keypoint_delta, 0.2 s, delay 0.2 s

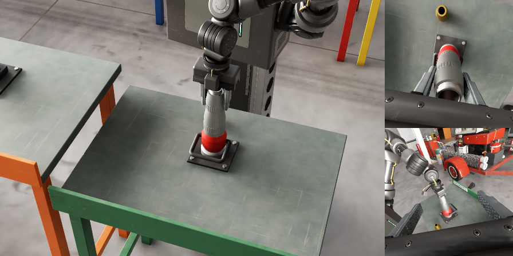R -197 762 1317, 63 32 -71, -75 1 -66, 110. L 60 1035 1157, 0 100 0, 93 0 -35, 50. Camera 1229, 0 70 72, 100 0 0

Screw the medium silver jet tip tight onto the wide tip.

R499500500 L499500500516500492483500508
